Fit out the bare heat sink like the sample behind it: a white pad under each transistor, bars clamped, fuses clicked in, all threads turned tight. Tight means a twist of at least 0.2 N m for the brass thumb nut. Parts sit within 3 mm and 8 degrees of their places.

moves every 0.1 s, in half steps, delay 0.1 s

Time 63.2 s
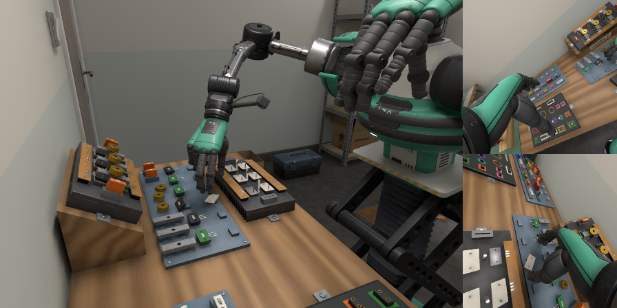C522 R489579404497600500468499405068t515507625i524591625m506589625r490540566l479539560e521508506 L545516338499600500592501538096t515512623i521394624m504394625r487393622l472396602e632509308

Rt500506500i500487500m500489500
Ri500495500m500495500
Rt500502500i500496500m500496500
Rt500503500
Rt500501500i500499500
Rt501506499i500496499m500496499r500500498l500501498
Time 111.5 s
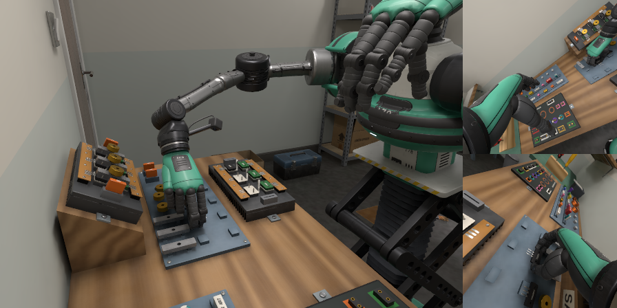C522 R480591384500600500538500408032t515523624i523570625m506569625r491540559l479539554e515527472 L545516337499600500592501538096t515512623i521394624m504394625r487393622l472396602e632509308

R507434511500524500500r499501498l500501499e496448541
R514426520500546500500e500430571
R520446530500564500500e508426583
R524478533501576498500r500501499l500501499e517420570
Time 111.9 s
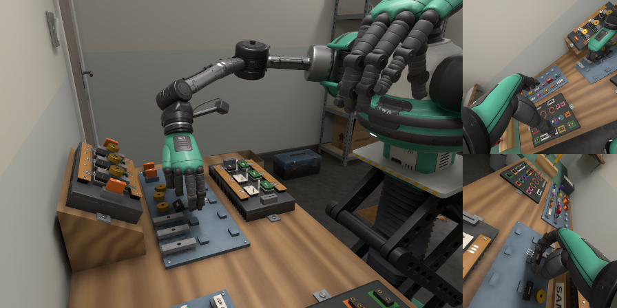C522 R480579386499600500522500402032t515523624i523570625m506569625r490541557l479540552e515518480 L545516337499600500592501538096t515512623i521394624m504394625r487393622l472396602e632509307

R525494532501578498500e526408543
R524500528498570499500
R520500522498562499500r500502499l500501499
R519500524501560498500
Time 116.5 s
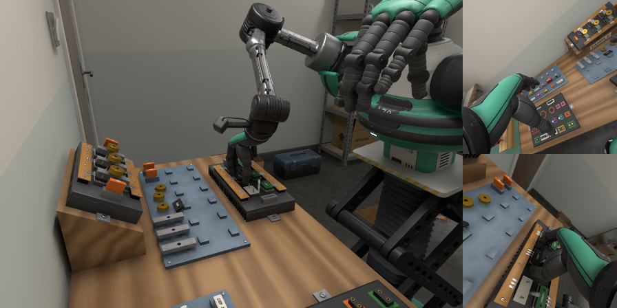C522 R505585421499600502459498591044t515517625i523576626m506576626r490542557l478540552e521498472 L545516337499600500592501538096t515512623i521394624m504394625r487393622l472396602e632509308

Rl501500506
Rr500498503
Rr500498503
Rr500499503
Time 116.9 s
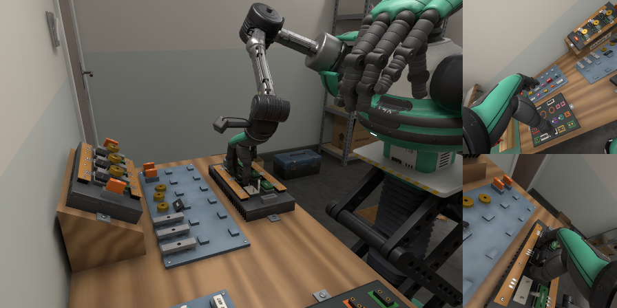C522 R505584421499600502459498591045t515517625i523577626m506577626r490541562l479539558e521498472 L545516337499600500592501538096t515512623i521394624m504394625r487393622l472396602e632509308

Rr500500502l500500501
R502498501
R502486501r500501501
R500474500r500501501
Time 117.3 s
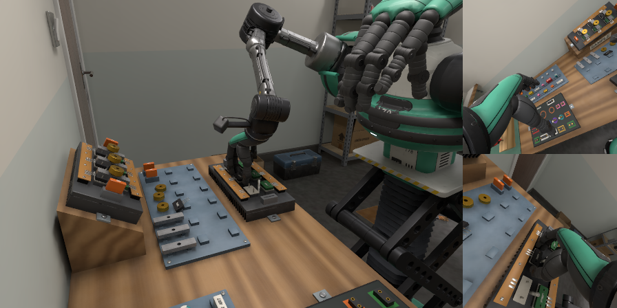C522 R505584421499600502459498591045t515517625i523577626m506577626r490539565l479539560e521498472 L545516337499600500592501538096t515512623i521394624m504394625r487393622l472396602e632509307

R500466500
R500464500
R500470500
R502482501
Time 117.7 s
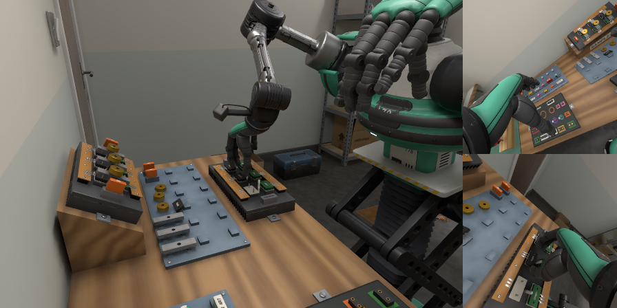C522 R505577421499600502459498591045t515517625i523577626m506577626r490540566l479539560e522495473 L545516338499600500592501538096t515512623i521394624m504394625r487393622l472396602e632509307

R502492501
R500496500
hold
hold
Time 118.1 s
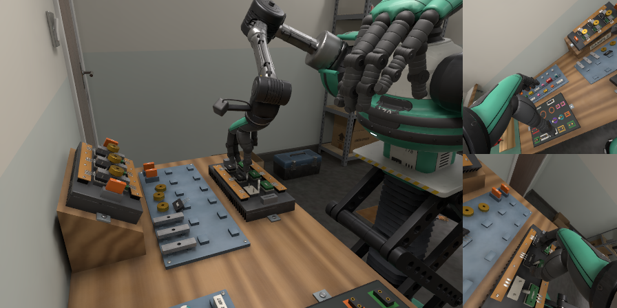C522 R505576421499600502459498591045t515517625i523577626m506577626r490540566l479539560e522494474 L545516337499600500592501538096t515512623i521394624m504394625r487393622l472396602e632509308

hold
Rt500497501i499504501m500495498
Rt500488501i497514501m499480487
Rt500479500i494523500m499472471
Rt500476498i494523497m500474458
Rt501482497i495515496m501487464
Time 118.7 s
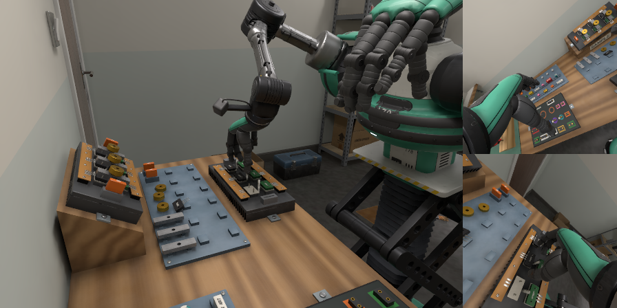C522 R505576421499600502459498591058t515501626i519596627m505552604r490540566l479539560e522494474 L545516337499600500592501538096t515512623i521394624m504394625r487393622l472396602e632509308

Rm501495482
Rt500497499m500498493
Rt500499500m500500497
hold
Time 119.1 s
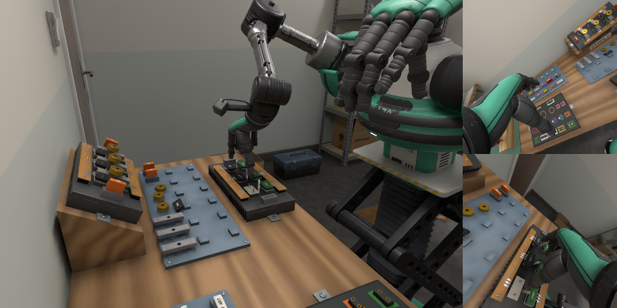C522 R505576421499600502459498591069t515488623i516602625m506543577r490540566l479539560e522494474 L545516337499600500592501538096t515512623i521394624m504394625r487393622l472396602e632509308

hold
R488500493500468500500t500509501i500497500e506488502
R474500484500434500500t500512501i500491500e507484514
R466500479500412500500t500511501i500490500e504486535
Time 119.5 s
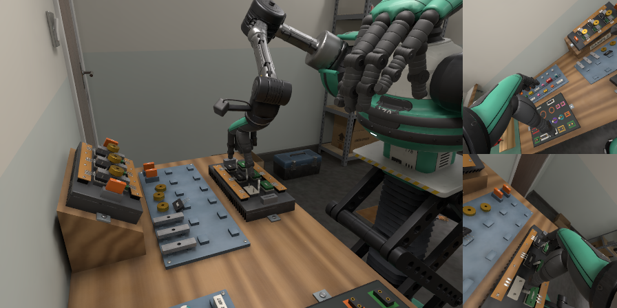C522 R504576421499600502452498588067t515490624i516600625m506544575r490540566l479539560e522493474 L545516337499600500592501538096t515512623i521394624m504394625r487393622l472396602e632509307

R463498479498406499500t500511500e504488548
R461500478498402499500t500513500i500492499e503494558
R460498476497400500500t500512500i500489500e500506571
R460500476499400502500t500511500i500488500e493532583
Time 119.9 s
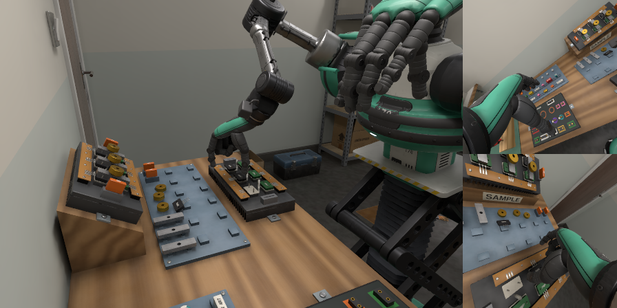C522 R496576416499600502408498540046t515506624i516589625m506544575r490540566l479539560e523491483 L545516337499600500592501538096t515512623i521394624m504394625r487393622l472396602e632509307

R460496476499400502500t500504500i500496500m500500499e496536583
R460500476497400500500t500499500i500499500e497548578
R460498476497402500500t500502500i500498500e499548567
R463500479497408500500t500502500i500495500e500540547
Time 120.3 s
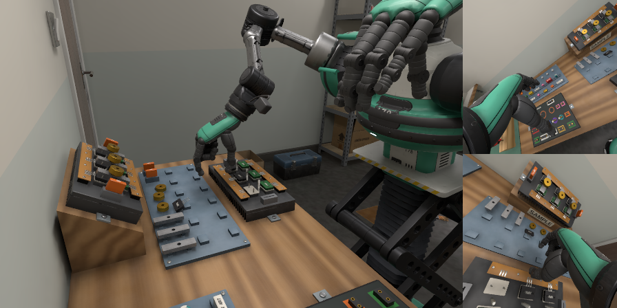C522 R488576411499600502405499469033t515514624i516579625m506544574r490540566l479539560e522498498 L545516338499600500592501538096t515512623i521394624m504394625r487393622l472396602e632509308

R464498480497416500500t500501500i500498500e499526526
R467498480497422500500t500502500i500498500
R469496481497426500500i500501500
R470500483497430500500e483566496
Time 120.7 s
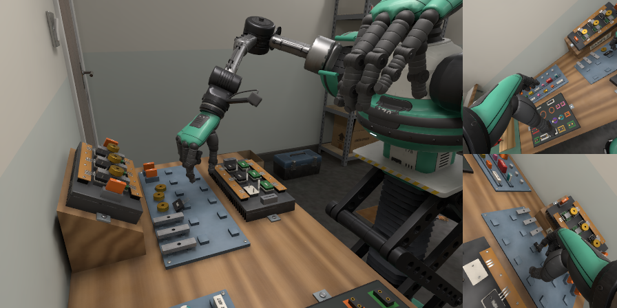C522 R481576407499600502441501419030t515515624i516576626m506544574r490540566l479539560e522504504 L545516338499600500592501538096t515512623i521394624m504394625r487393622l472396602e632509308

R469498481497428500500e479590485
R466502482497420500500e477604459
R466504482499416502500e480584431
R471518481499420502500e482556409
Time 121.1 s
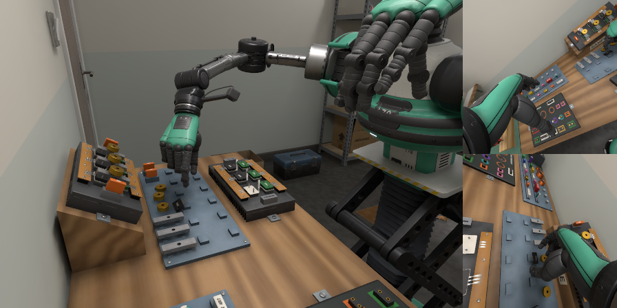C522 R475576402499600501490501400029t515517624i516577626m506544574r490540566l479539560e517521499 L545516338499600500592501538096t515512623i521394624m504394625r487393622l472396602e632509308

R477526481499436502500e490534410
R485538487499460502500e496524434
R493538496499482502500
R497530503
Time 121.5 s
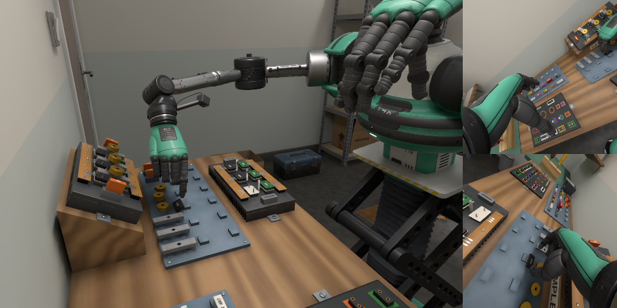C522 R471582399500600500535500406029t515517624i516577626m506544574r490540566l479539560e515530482 L545516337499600500592501538096t515512623i521394624m504394625r487393622l472396602e632509308

R499522502
hold
hold
hold
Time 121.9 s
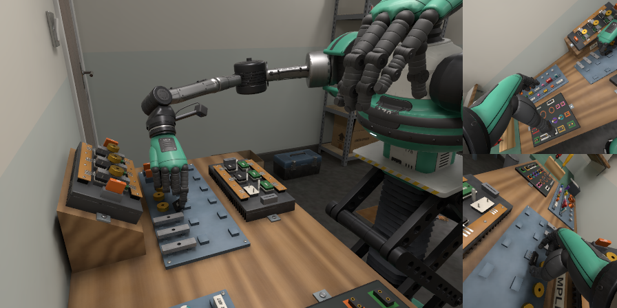C522 R470587399500600499538499407029t515517624i516577626m506544574r490540566l479539560e515532481 L545516338499600500592501538096t515512623i521394624m504394625r487393622l472396602e632509308

hold
hold
R502506501503500497500
R502514501505500494500
R500518500
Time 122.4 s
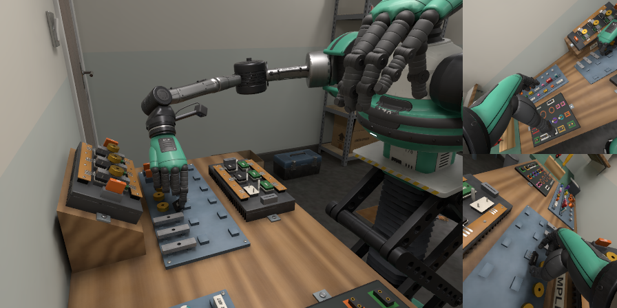C522 R470587399501600500537500407029t515517624i516577626m506544574r490540566l479539560e515532480 L545516338499600500592501538096t515512623i521394624m504394625r487393622l472396602e632509307

R501518498
R500514500
R502508501t500503500i500497500
Rt500505500i500495500
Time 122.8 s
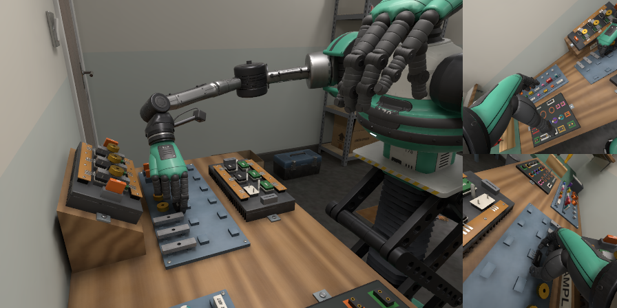C522 R471591399503600502537501407029t515517624i516577626m506544574r490540566l479539560e515534478 L545516337499600500592501538096t515512623i521394624m504394625r487393622l472396602e632509307

R500500500i499495500
Rt499504500i499495500
Rt500504500i500495500m500500501
Rt500501500i500498500
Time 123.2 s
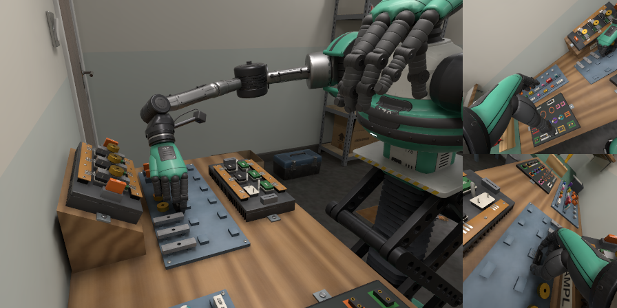C522 R471591399503600502537501407021t515521625i515572626m506544574r490540566l479539560e515534478 L545516337499600500592501538096t515512623i521394624m504394625r487393622l472396602e632509307

Rt500504499i500495499m500500499l500500499
Rt501508498i501491498m500500497r500500497l500500497
Rt501511497i501488497
Rt501511498m500500497r500500497l501500497
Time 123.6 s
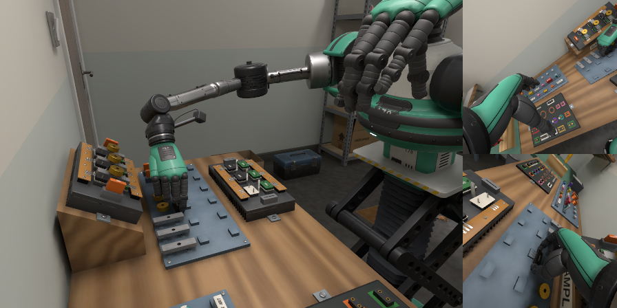C522 R471591399503600502537501407019t515522624i515570625m506544573r490540565l479539559e515534478 L545516338499600500592501538096t515512623i521394624m504394625r487393622l472396602e632509307

Rt501512498m500500497r500500497l501501498
Ri502489498m500500497l501501498
Rm500500497r500500497l500500498
R500496500m500500497r500500497l500500498
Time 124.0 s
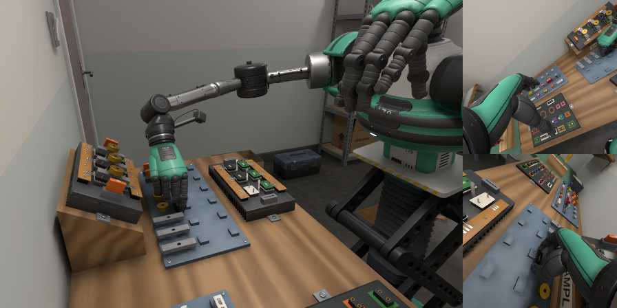C522 R471591399503600502537501407019t515523624i515570625m506544569r491540561l479540555e515534478 L545516338499600500592501538096t515512623i521394624m504394625r487393622l472396602e632509307

R502480501
R503458500500504500500i501488497m500500497r499501498l500501498
R512432502503524497500
R520422504504548495500e500452568
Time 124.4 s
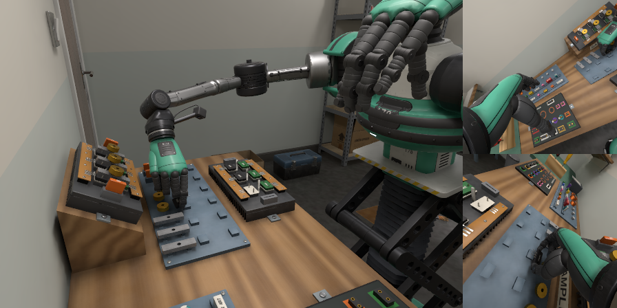C522 R471587399503600502536501407018t515523624i516570626m506544566r490540558l479540553e515533479 L545516337499600500592501538096t515512623i521394624m504394625r487393622l472396602e632509307

R529444506508570494500m500501498r500501499l500501499e505442578
R536478507511584493500e510442572
R540498505512590492500e513444556
R540502505512590492500r500501499l500500499
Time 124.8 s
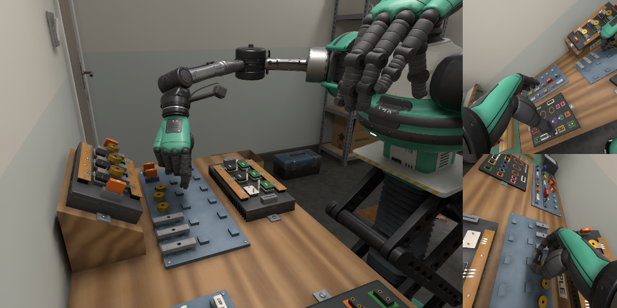C522 R476576400507600505491506401019t515523624i515570625m506545563r490541557l478542552e516522494 L545516338499600500592501538096t515512623i521394624m504394625r487393622l472396602e632509308

R539500504514590493500
R539500504515590494500
R539498504519592496500e503450466
R541498504522598495500e504446443
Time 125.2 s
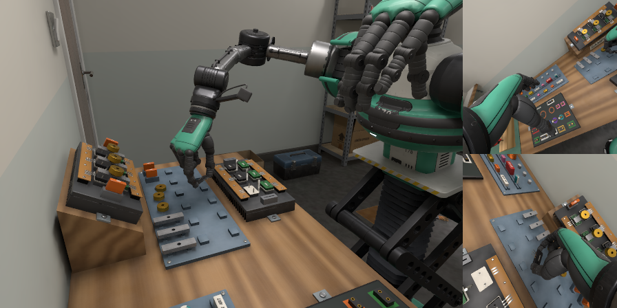C522 R484576402514599508434515427019t515523624i515570625m506545563r490542556l478542551e518511497 L545516338499600500592501538096t515512623i521394624m504394625r487393622l472396602e632509307

R544498503527604496500
R546498505531608497500
R547500506535608498500e506480390
R549500504537608500500e512490387
